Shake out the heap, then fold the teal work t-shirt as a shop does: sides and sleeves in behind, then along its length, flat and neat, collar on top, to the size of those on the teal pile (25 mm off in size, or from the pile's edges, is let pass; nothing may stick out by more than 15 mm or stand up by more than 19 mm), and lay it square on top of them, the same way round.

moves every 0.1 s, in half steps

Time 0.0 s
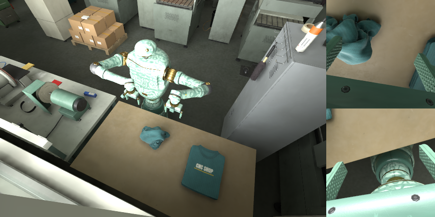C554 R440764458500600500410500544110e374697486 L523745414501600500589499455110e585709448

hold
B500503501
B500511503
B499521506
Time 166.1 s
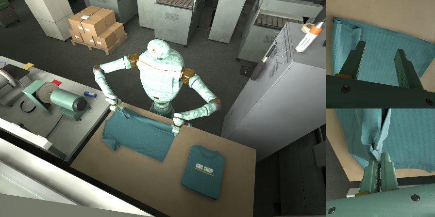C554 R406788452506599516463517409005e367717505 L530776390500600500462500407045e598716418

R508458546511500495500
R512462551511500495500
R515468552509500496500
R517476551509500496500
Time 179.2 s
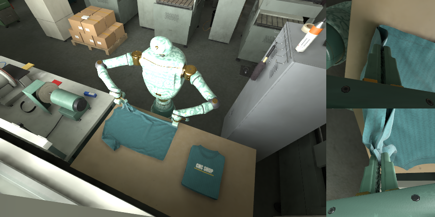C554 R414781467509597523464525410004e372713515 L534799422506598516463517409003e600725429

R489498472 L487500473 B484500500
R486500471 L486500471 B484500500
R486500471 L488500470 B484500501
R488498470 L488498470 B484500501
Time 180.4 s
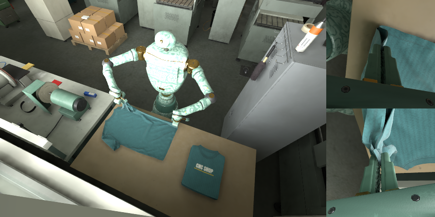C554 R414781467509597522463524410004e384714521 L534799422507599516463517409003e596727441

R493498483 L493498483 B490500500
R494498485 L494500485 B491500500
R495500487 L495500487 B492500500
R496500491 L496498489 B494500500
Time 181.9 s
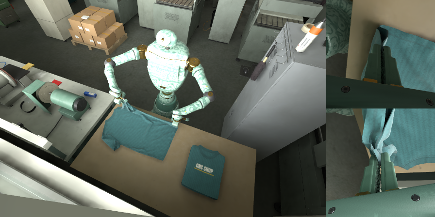C554 R414781467509597522463524410004e388714523 L534799423507599516463517409003e595727445

hold
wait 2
R503498507 L501500504
R507496517498500501500 L504498509498500501500
R513494532496500501500 L509498518494500502500
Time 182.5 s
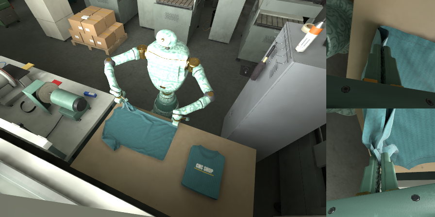C554 R415781469508597521463523410004e387714525 L535799424506599514463516409003e596727446

R518492545494500502500 L512500525493500503500
R521494556493500503500 L515500531493500503500
R523496562493500503500 L515500533491500504500
R525496561493500503500 L517500532491500504500
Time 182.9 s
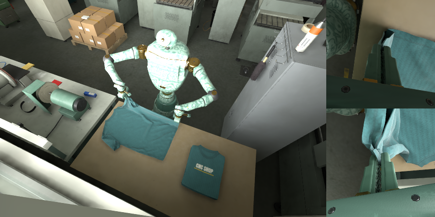C554 R420780481506599515463517409004e383713535 L538799430503600508463508408003e603727449

R524498559494500502500 L516500530491500504500
R524504559496500501500 L516502530491500504500
R523510557496500501500 L514502529491500504500
R521520558 L514502529490500502500
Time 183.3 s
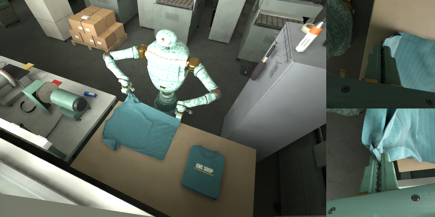C554 R425781494504599511462512408004e380714544 L541799437500600501462501407003e610727453

R521530558 L513504527490500502500
R521540558498500501500 L513508527491500504500
R520544555 L513512527493500503500
R518546551498498501500 L513518527493500503500
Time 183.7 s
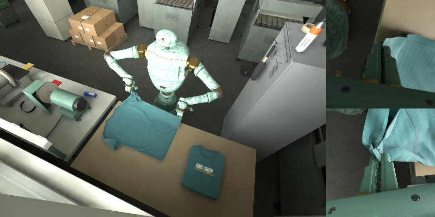C554 R429791506504599510463511408004e379718552 L544801443498600494463494407003e615727456

R519546546498500501500 L512522525491500504500
R517548543496500501500 L512524523491500504500
R516550541496500501500 L512526523490500502500
R515552537496500501500 L512530523490500502500
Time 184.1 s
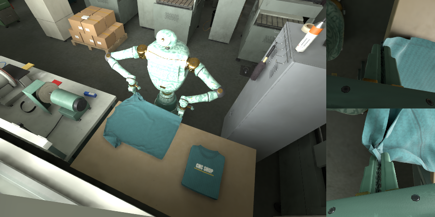C554 R433802515503600508462508408004e379723556 L546807448495599487463486408003e618730460

R512556534496500501500 L510532524491500504500
R511552528496500501500 L508530520491500504500
R509546522496500501500 L509528516493500503500
R506534515 L506520510494500502500
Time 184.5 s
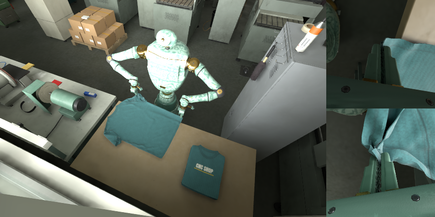C554 R435813521502600505462506408004e380729558 L548814452492598482464480409003e620733463

R504522509 L503510507
L501504504
R499502503
hold
hold
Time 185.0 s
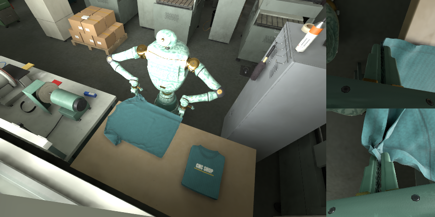C554 R435815522502600505462506408004e381730558 L548815453492598481464479409003e620733463

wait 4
R500494500 L500496500
R499488498 L500494500502500499500
R499480496504500499500 L501492497506500498500
R498472494506500498500 L500490496507500497500
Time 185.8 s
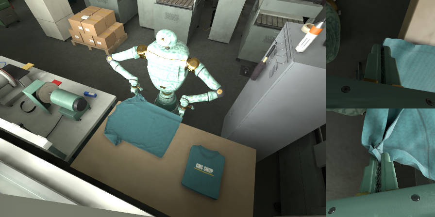C554 R435812521503600506462507408004e380729558 L548814453493598483463482409003e620733463

R496462489507500497500 L498488494511500496500
R494456485507500497500 L495486493513500495500
R493456481507500497500 L494484491513500495500
R490456476509500496500 L496484491513500495500
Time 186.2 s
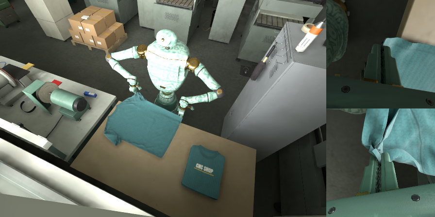C554 R434805519505599511463512408004e380725557 L548811451496599491463490408003e618731460

R489460472510500498500e498476473 L496486489513500495500
R488462470510500498500 L495488487513500495500
R487466468509500496500 L495490487513500495500
R486470465507500497500 L495490487513500495500
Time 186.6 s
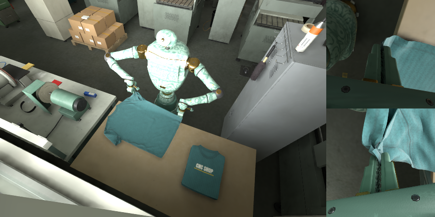C554 R431795512507598518463520409004e379720552 L546808448501600502462502407003e615730457

R485472463507500497500 L493490488513500495500
R484474461509500496500 L492490486515500494500
R484480459509500496500 L494492485515500494500
R483482457507500497500 L494494485513500495500
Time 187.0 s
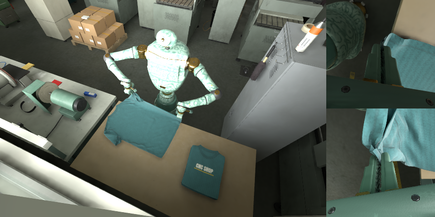C554 R428790503510596525464527411004e380718545 L545806445505599512463513408003e610729454

R482486455507500497500 L493496483513500495500
R482490455507500497500 L493498483513498495500
R480496456507500497500 L493500483513500495500
R480500456507500497500 L493500483513500495500
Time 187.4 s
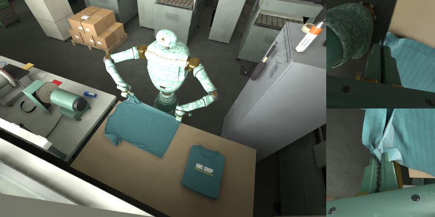C554 R424788493513594530464533413004e382717537 L544806441509597522464524410003e605730450

R482504455507500497500 L494500485513500495500
R482508455507500497500 L494502485514500497500
R483514457507500497500 L493506483513500495500
R484518459507500497500 L492506486513500495500
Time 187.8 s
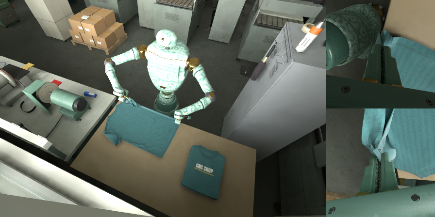C554 R420789484515592536465539415004e386718528 L542807438512594531465533413003e598731448

R482520460507500497500 L493508488513500495500
R483522464507500497500 L495508487513500495500
R487522468506500500500 L496508489511500496500
R490520476504500500500 L496506491507500497500
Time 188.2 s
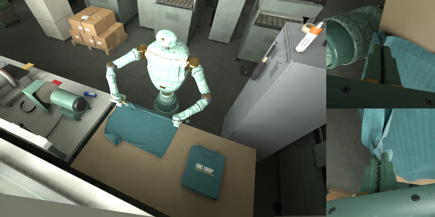C554 R416795475517589542466546418004e392722519 L541809434517590541466544417003e591732445

R494514485 L498504494506500498500
R497510493500500500500 L499502498504500499500
R499504496
L500500500
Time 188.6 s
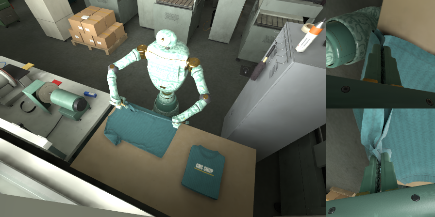C554 R415797472518588543467547418004e394724516 L540809433518588543467547418003e588733445

hold
hold
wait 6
R500500504 L501500502
R500500506 L502500506 B502500500
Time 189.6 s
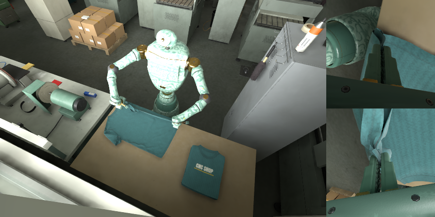C554 R415797472518589543466546418004e394724516 L540809433518589543467546418003e588733445

R503500507 L504498509 B504500500
R504500509502500499500 L506498509 B505500500
R505500513 L505500513 B507500500
R507498517 L507500517 B509500500
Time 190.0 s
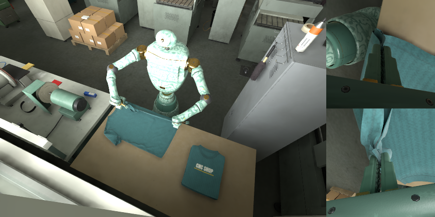C554 R415797472518588544467547418004e392724516 L540809433517589543467546418003e590733443

R507498519 L507500519502500499500 B510500500
R508498520 L508498520 B510501500
R509498522 L508498525 B512501499
R510500524 L510500526 B513500499
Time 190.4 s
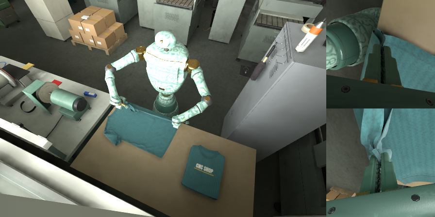C554 R416797472518588544467547418004e388723515 L540809433518588543467547418003e591733440

R509500527 L510500524e517492504 B514500500
R509500529 L509498527 B515500500
R511498528 L512498530 B516500500
R512500530 L513500531 B516501500
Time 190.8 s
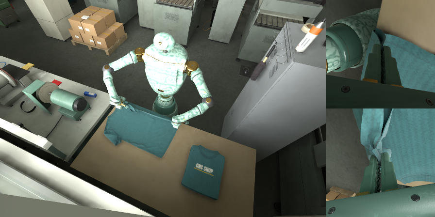C554 R415797472518588543467547418004e383723513 L540809433518588543467547418003e593732435

R512498530 L512500530 B516501499
R512498530 L512500530 B516500499
R512498530 L512498530 B516500500
R512500530 L512498530 B516500500
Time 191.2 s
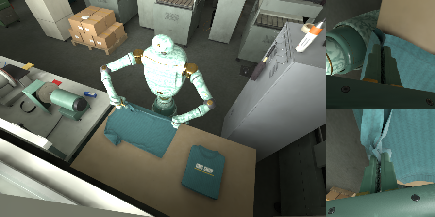C554 R415797472518588543466547418004e379723511 L540809433518588544467547418003e594732430

R512500530500498500500 L512500530500500500500 B516500500
R512498530 L509500529 B515501500
R511498528 L509498529 B515501499
R511500526 L511498528 B514500499
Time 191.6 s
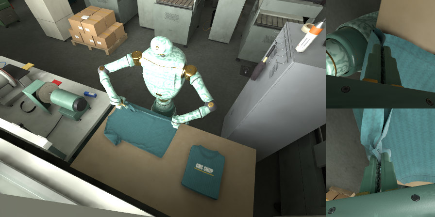C554 R415797472517589543467547418004e375722509 L540809433517588543467547418003e595731425

R508500525 L510500524 B513500500
R507500523 L509500522 B512500500
R508498520e495492509 L508498520 B511500500
R508498519 L508498519 B510500500
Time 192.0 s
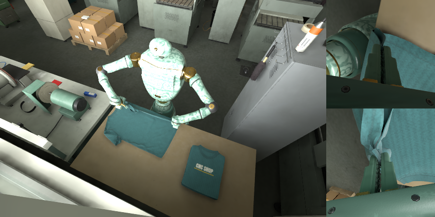C554 R415797472517588543467547418004e371722507 L540809433517588544467547418003e596731422

R506498515 L506500515 B508501500
R505500513 L505500513 B506501500
R505500511 L505500511 B505500500
R503498507 L503498507 B504500500
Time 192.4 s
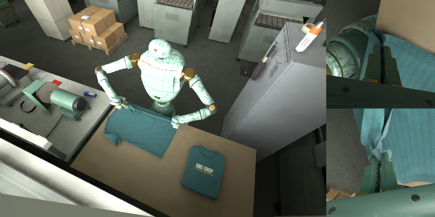C554 R415797472517588543467547418004e370722506 L540810433517588544467547418003e597731420

hold
L501500502
hold
hold
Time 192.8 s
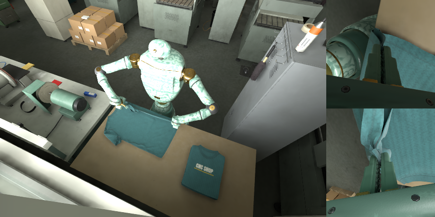C554 R415797472518588543467547418004e370721505 L540810433517588544467547418003e597731420

hold
hold
hold
R498500496 L499500498
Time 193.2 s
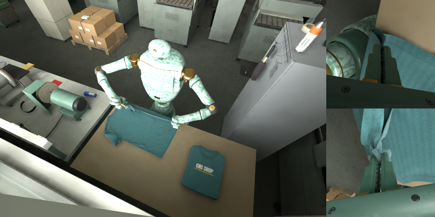C554 R415797472518588543467547418004e370721505 L540810433517588544467547418003e597732420

R496502491502500499500 L498500496502500499500
R493504483504500498500 L497498493504500498500
R491506478506500498500 L495500487506500498500
R490510471507500497500 L492502486506500498500
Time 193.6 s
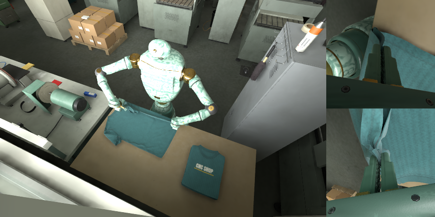C554 R414798467519587546468550420004e371722502 L539810430519587546467550420003e595732419

R490514470507500497500 L492502486506500498500
R489518474506500498500 L495502487507500497500
R491520478506500498500 L495504487507500497500
R494522479507500497500 L495506489507500497500
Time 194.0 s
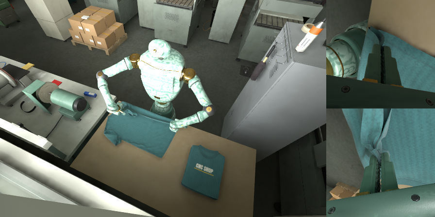C554 R412802462521583551469555423004e374725495 L538811427520584551469555423003e591733417

R494526481506500498500 L496508491507500497500
R496530484506500498500 L497512493506500498500
R495532487506500498500 L497514493506500498500
R496532491506500498500 L498516494506500498500
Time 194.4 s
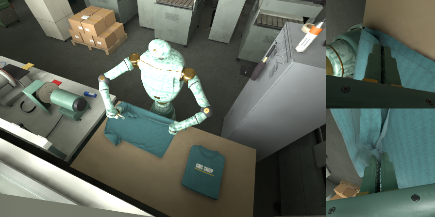C554 R410809458523580555470560426004e379730489 L537813425522581555470559425003e587735415

R499530492 L498516496506500498500
R498522496503500501500 L499510498504500498500
R499512498 L499506498502500499500
R500504500500500500500
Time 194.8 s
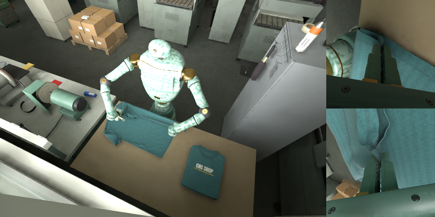C554 R410813457523579557470562427004e382733487 L536816425523579557470561427003e584737415

hold
hold
hold
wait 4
R500500500500500500507 L500498500502500499510
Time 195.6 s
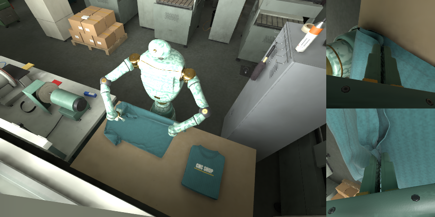C554 R410813457523579557470561427004e381733487 L536816425523579557470561427006e584737415

R498498494 L498496496500500500508
R496496491500500500511 L496494491500500500509
R495496489 L495492489
R495496487500500500511 L495492487500500500511
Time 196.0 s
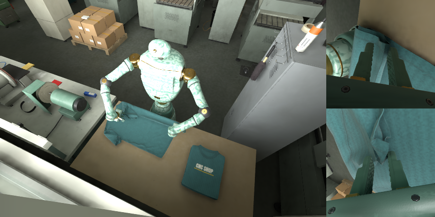C554 R410813455523579557470561427022e382733485 L536815423523579557470562427022e583736414

R495496487 L495492487
R495496489500500500512 L495492489500500500512
R495496489 L495494489
R495496487 L495494489
